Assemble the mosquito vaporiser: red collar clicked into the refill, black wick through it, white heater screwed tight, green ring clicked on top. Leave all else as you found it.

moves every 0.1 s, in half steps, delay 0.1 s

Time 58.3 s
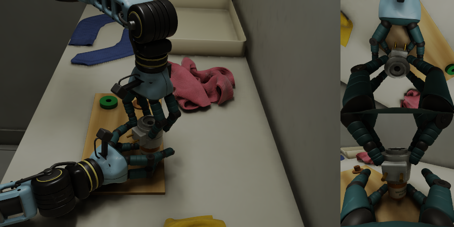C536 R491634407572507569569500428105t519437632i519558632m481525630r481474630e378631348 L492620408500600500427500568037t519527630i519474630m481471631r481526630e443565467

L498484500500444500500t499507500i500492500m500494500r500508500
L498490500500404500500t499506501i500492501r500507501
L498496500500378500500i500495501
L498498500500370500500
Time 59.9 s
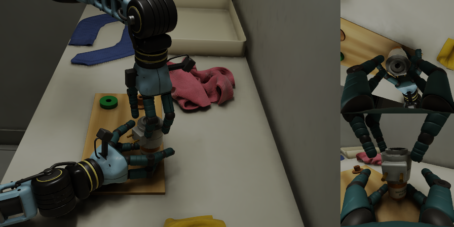C536 R491634407572507569569500428105t519437632i519558632m481525630r481474630e378631348 L492618408500600500552500414053t518535631i519466631m481465631r481534631e443567467

L498500500500366498500
L498500500500366500500
L498500500500366500500
L498500498500366500500e499512494
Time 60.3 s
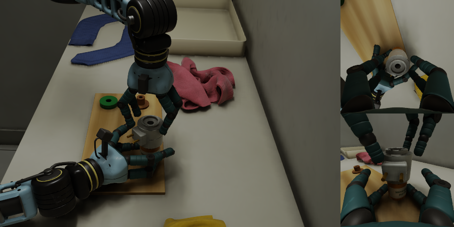C536 R491634407572507569569500428105t519437632i519558632m481525630r481474630e378631348 L492618408500600500600500491053t518535631i519466631m481465631r481534631e443567467

L498500498500366500500
L498500500500366500500
L498498500500366500500
L498498500500366500500
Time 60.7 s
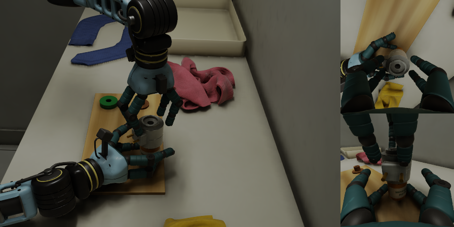C536 R491634407572507569569500428105t519437632i519558632m481525630r481474630e378631348 L492618408500600500574500567053t518535631i519466631m481465631r481534631e443569467

L498500500500366500500
L498500500500366500500
L498500500500366500500
L498498500500374500500
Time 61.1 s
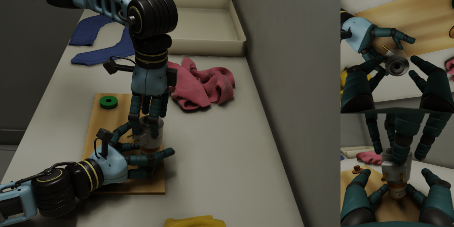C536 R491634407572507569569500428105t519437632i519558632m481525630r481474630e378631348 L492618408500600500500500600053t518535631i519466631m481465631r481534631e443570466

L498498500500412500500
hold
hold
hold
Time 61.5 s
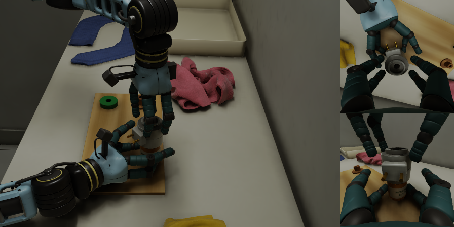C536 R491634407572507569569500428105t519437632i519558632m481525630r481474630e378631348 L492618408499600500462500593053t518535631i519466631m481465631r481534631e443571466

hold
L498510500t500488500i500512500m500512500r500488500
L498518500
L498516500t500489500i500512500m500512500r500488500
Lt500497499i500508498m500508498r500492498
